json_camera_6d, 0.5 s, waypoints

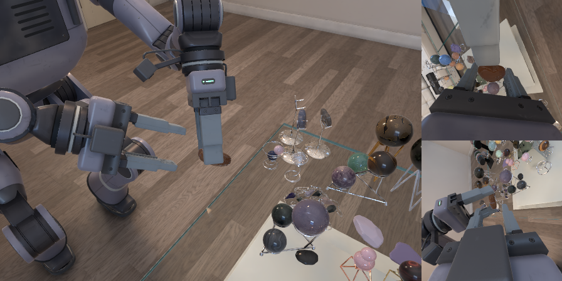R -59 10 433, 88 18 43, -25 96 11, 45. L -1 17 459, 8 98 17, -15 -15 98, 59. Camera 596, -3 -75 -66
{"right": {"position": [-0.059, 0.010, 0.433], "rotation": [0.399, 0.202, -0.894, -0.250, 0.962, 0.106], "gripper": 0.045}, "left": {"position": [-0.001, 0.017, 0.459], "rotation": [-0.986, 0.105, -0.131, -0.146, -0.155, 0.977], "gripper": 0.059}}

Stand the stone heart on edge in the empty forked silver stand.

{"right": {"position": [-0.015, 0.023, 0.451], "rotation": [0.409, 0.204, -0.889, -0.252, 0.962, 0.104], "gripper": 0.045}, "left": {"position": [-0.002, 0.017, 0.459], "rotation": [-0.986, 0.106, -0.130, -0.145, -0.154, 0.977], "gripper": 0.049}}
